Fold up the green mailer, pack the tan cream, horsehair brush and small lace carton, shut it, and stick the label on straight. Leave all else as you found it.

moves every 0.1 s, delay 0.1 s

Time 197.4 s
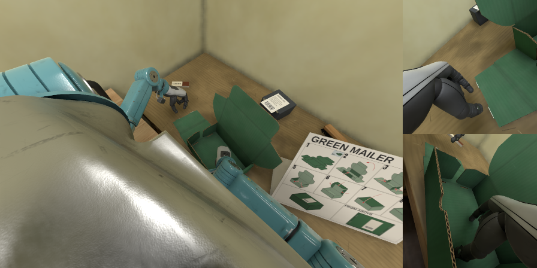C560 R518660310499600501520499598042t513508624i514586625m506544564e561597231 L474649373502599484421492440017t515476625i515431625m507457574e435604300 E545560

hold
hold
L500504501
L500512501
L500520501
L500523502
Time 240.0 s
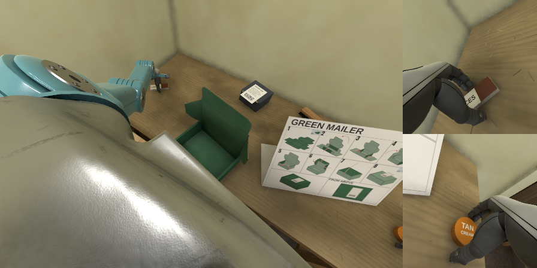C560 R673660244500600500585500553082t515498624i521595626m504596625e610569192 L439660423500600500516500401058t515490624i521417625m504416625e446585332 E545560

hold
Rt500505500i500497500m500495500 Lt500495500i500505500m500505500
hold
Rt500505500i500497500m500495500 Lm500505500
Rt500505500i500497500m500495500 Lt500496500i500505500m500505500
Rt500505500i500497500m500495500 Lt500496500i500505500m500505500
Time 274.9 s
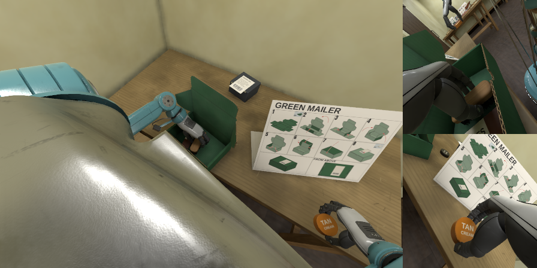C560 R590632253500600500518500598050t515514624i521580625m504578625e610556165 L494654330514599494411515543036t515479624i522428625m503428626e422600294 E545560

hold
Lt500504500m501496500
hold
hold
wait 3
L500481500
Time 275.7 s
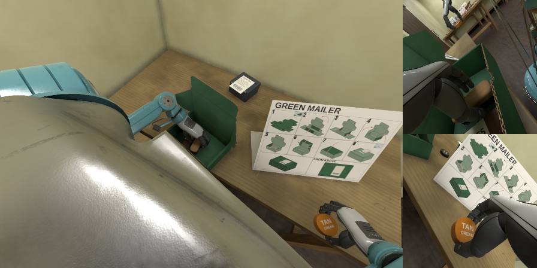C560 R590632253500600500518500598050t515514624i521580625m504578625e610556165 L494654330514599494411515543048t515485624i522422625m504422626e422600294 E545560

L499462500
L495456501499500500500
L488461503497498499500
L473473509492494497500e486491497
L458485514487491495500e485492492
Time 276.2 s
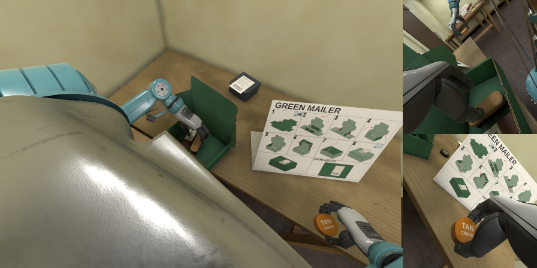C560 R590632253500600500518500598050t515514624i521580625m504578625e610556165 L492638330514599492411516542048t515485624i522422625m504422626e416596296 E545560

L450493519485489494500
L450497524486490495500
L454500531489492496500
L458503537491494497500
L463503541493494498500
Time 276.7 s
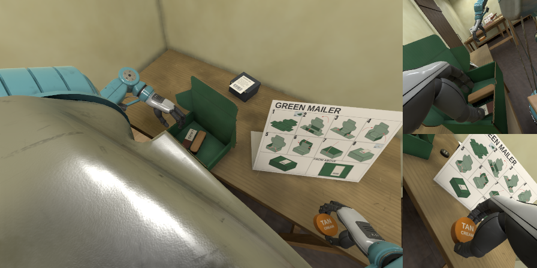C560 R590632253500600500518500598050t515514624i521580625m504578625e610556165 L469633341526593474408532521048t515485624i522422625m504422626e410591296 E545560

L468502543493495498500
L479498544493495498500
L491493545492494498500
L506486544491493498500
L517481542490492498500
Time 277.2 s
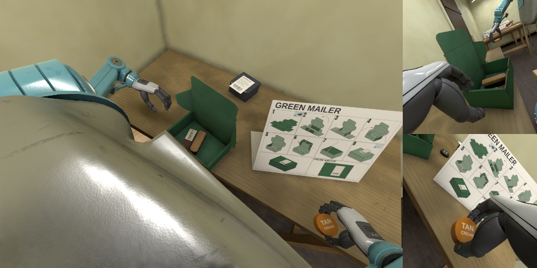C560 R590632253500600500518500598050t515514624i521580625m504578625e610556165 L455632362535586464408540506048t515485624i522422625m504422626e417585317 E545560

L526478535490492498500
L532478524490492497500
L539481506489491496500
L541484491489491496500
L526490488492494497500
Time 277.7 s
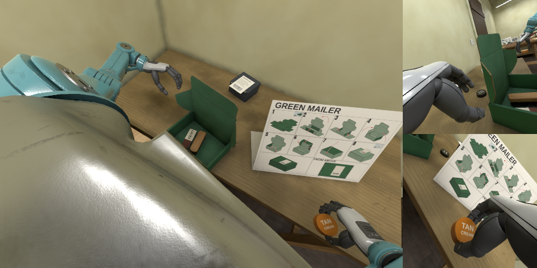C560 R590632252500600500518500598050t515514624i521580625m504578625e610556165 L470621376546576454411544485048t515485624i522422625m504422626e429580330 E545560

L509496494
L501500499
hold
hold
L502500500 B500500501
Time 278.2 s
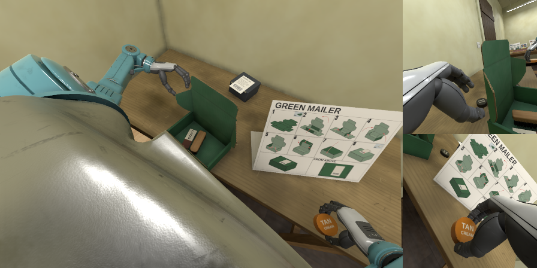C560 R590632253500600500518500598050t515514624i521580625m504578625e610556165 L477618373550572451414545477048t515485624i522422625m504422626e428585325 E545560

L506500500500501500500 B500501504
L510500500500502500500 B499502507
L513500501500502500500 B499502509
L515501500500502500500 B498503512
L519500500500503500500 B498503515
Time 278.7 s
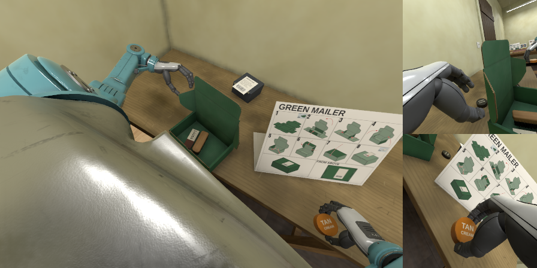C560 R590632253500600500518500598050t515514624i521580625m504578625e610556165 L481618374549572450413545479048t515485624i522422625m504422626e431586327 E545560

L522500500500504500500 B498504517
L525500500500504500500 B498504518
L527500499500504500500 B498505520
L528500498500504500500 B497505521
L529500498501504500500 B497505522
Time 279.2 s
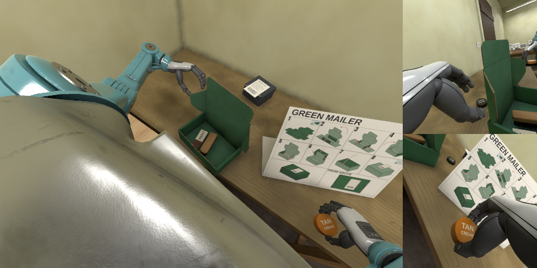C560 R590632253500600500518500598050t515514624i521580625m504578625e610556164 L494618373545572446412545485048t515485624i522422625m504422626e439586330 E545560

L530500498501505500500 B497505523
L531500497500505500500 B498505523
L530500497500505500500 B497505523
L529500496500504500500 B497505522
L528500495500504500500 B497505521
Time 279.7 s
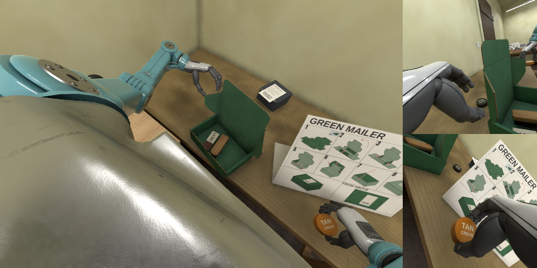C560 R590632252500600500518500598050t515514624i521580625m504578625e609556164 L509618371540572443411544494048t515485624i522422625m504422626e451585334 E545560

L527500495500504500500 B498505520
L525500496500504500500 B498504519
L522500496500503500500 B498504517
L519500495500503500500 B498504515
L516499496500503500500 B499503513
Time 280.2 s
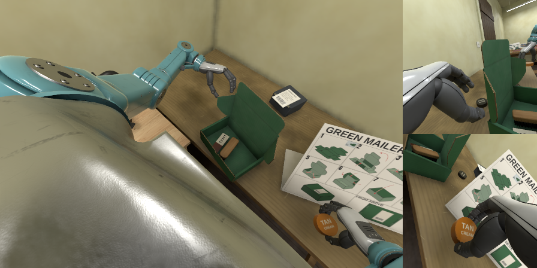C560 R590632253500600500518500598050t515514624i521580625m504578625e610556165 L522618369536572440410544499048t515485624i522422625m504422626e461582336 E545560

L513500497 B499502511
L510500498500501500500 B499502508
L506500498 B499501504
L503500499
L501500500500501500500
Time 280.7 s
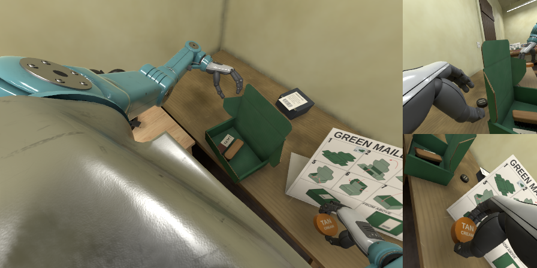C560 R590632253500600500518500598050t515514624i521580625m504578625e610556165 L528618368534572439411545502048t515485624i522422625m504422626e466580337 E545560

hold
hold
hold
R479500505500498500500 L500500500
R458501511500496500500
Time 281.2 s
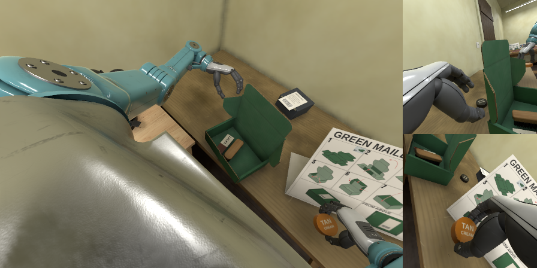C560 R589632253500600500518500598050t515514624i521580625m504578625e610556165 L528618368534572439411545503048t515485624i522422625m504422626e466580337 E545560

R448501515500495500500
R449501515500495500500
R451501518500495500500e496527537
R454500522500495500500
R457500528
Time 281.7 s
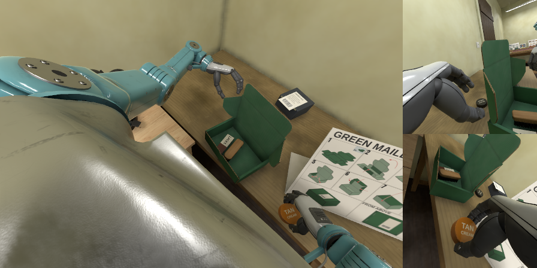C560 R563633261500600500509500600050t515514624i521580625m504578625e609569180 L528618368534572439410545503048t515485624i522422625m504422626e466580337 E545560

R460500532
R465500536e483521550
R470500538e481515549
R477501539500505500500e479514544
R483501539500510500500e475514539
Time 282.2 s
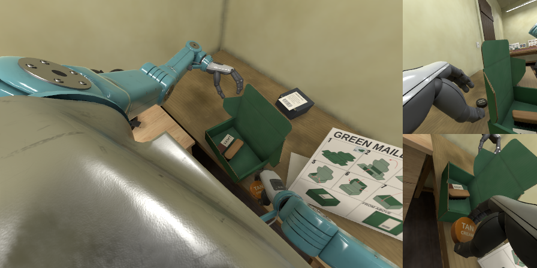C560 R544633279500600500508500600050t515514624i521580625m504578625e600582205 L528618368534572439410544503048t515485624i522422625m504422626e466580337 E545560

R490501539501515500500e474512535
R495501538501517500500
R499502538501518500500
R500504537500518500500
R500509531500516500500
